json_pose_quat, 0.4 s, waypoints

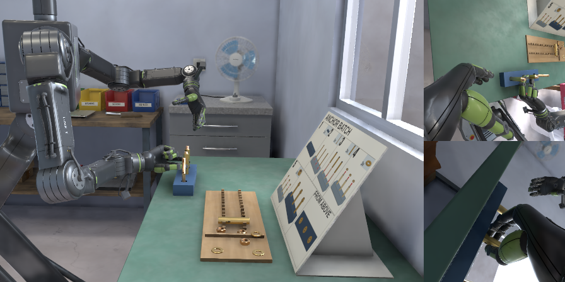R 417 -54 64, 92 -40 0, 40 92 0, 12, tips 14 31 124, 24 57 125, 6 58 125, -10 43 56, -22 42 50. L 466 184 189, -64 -68 -36, -69 30 66, 96, tips 15 12 123, 21 -106 124, 4 -106 125, -13 -107 122, -28 -104 102. Base. Camera 186 -1312 441, 24 94 -23, 97 -24 2
{"right": {"position": [0.417, -0.054, 0.064], "rotation": [0.691, 0.146, 0.693, -0.145], "gripper": 0.012, "thumb": [0.014, 0.031, 0.124], "index": [0.024, 0.057, 0.125], "middle": [0.006, 0.058, 0.125], "ring": [-0.010, 0.043, 0.056], "little": [-0.022, 0.042, 0.050]}, "left": {"position": [0.466, 0.184, 0.189], "rotation": [0.566, 0.591, -0.575, 0.007], "gripper": 0.096, "thumb": [0.015, 0.012, 0.123], "index": [0.021, -0.106, 0.124], "middle": [0.004, -0.106, 0.125], "ring": [-0.013, -0.107, 0.122], "little": [-0.028, -0.104, 0.102]}, "base": [0.000, 0.000, 0.000]}

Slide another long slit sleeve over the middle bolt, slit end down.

{"right": {"position": [0.417, -0.054, 0.059], "rotation": [0.690, 0.145, 0.694, -0.146], "gripper": 0.000, "thumb": [0.017, 0.052, 0.116], "index": [0.022, 0.047, 0.121], "middle": [0.005, 0.049, 0.120], "ring": [-0.010, 0.044, 0.055]}}
